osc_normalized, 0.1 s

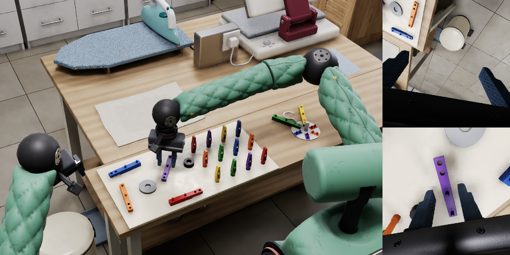R 663 205 53, 0 0 -100, 55 84 0, 36. L 454 567 295, 37 -17 -91, -23 94 -26, 110. Base. Camera -440 630 1214, 69 -32 -65, -40 -92 3

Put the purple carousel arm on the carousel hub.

[-0.002, 0.002, -0.045, 0.000, 0.000, 0.000, 0.35, 0.000, 0.000, 0.000, 0.000, 0.000, 0.000, -1.00, 0.000, 0.000, 0.000]
